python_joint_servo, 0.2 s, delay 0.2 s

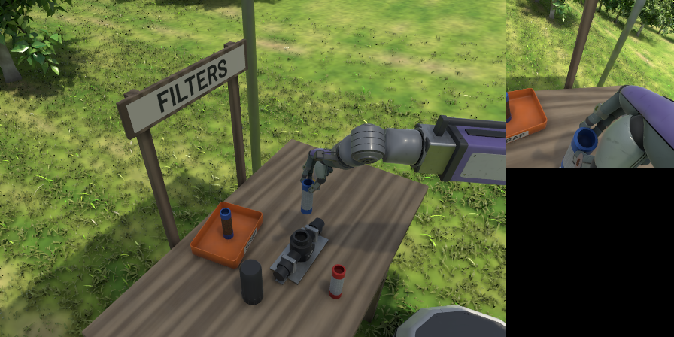R joints -23 96 34 -33 -71 85, 653 161 1074, 26 20 -95, 62 -79 1, 24, tips 14 26 121, 24 65 123, 5 65 122, -8 28 65, -17 31 57. Torso joints 703. Base. Camera 444 841 1688, 38 -69 -62, -89 -44 -5
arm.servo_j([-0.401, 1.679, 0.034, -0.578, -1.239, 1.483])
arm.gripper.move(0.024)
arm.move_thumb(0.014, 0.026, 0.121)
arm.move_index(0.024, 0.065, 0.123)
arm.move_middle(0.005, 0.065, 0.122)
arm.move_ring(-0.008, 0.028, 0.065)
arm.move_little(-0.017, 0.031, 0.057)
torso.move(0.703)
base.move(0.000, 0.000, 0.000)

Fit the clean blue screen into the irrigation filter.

arm.servo_j([-0.479, 1.631, 0.040, -0.566, -1.176, 1.473])
arm.gripper.move(0.010)
arm.move_thumb(0.017, 0.046, 0.114)
arm.move_index(0.022, 0.053, 0.120)
arm.move_middle(0.005, 0.058, 0.120)
arm.move_ring(-0.008, 0.029, 0.064)
arm.move_little(-0.016, 0.031, 0.057)
